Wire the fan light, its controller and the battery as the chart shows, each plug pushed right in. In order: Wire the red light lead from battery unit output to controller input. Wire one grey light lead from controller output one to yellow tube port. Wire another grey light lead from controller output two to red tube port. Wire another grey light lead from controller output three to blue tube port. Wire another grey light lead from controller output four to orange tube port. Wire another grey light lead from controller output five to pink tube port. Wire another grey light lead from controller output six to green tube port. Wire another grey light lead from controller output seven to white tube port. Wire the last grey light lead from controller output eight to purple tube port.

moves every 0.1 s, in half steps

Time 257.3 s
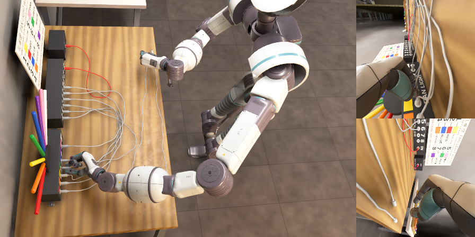C558 R517879578493550586401488499006t521539653i524577655m509554593e600872631 L437889413414551493515512402000t517456653i524431656m509444579e581805377

L490502501
L492500503
hold
L492496501
L492496499
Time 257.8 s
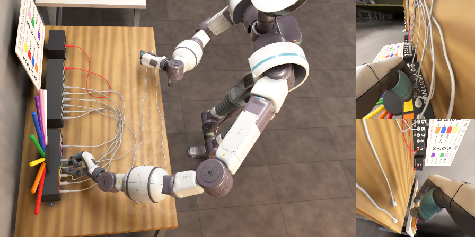C558 R517879578493550586401488499006t521539653i524577655m509554593e600872631 L436889413414551493515512402000t517457653i524431656m509444579e580805377

L492498499
L492502499
hold
hold
hold
L490500501t505474491i505526489
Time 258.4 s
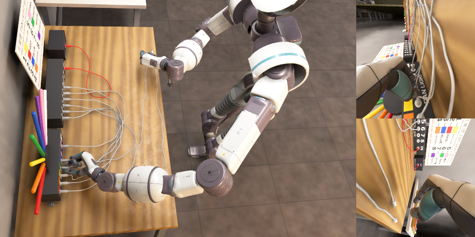C558 R517879578493550586401488499006t521539653i524577655m509554593e600872631 L436889413414551493515512402000t517457653i525431656m509444579e580805377

L486500500t505473490
L482500498i505527488
L480500497
L478500497
L478500497t506472490i504526489
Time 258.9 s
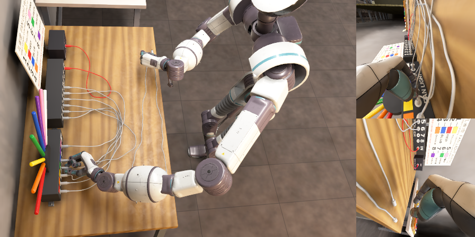C558 R517879578493550586401488499006t521539653i524577655m509554593e600872631 L436889413414551493515512402000t517457653i526432655m509444579e579805377

hold
L484500500
hold
hold
L492500499
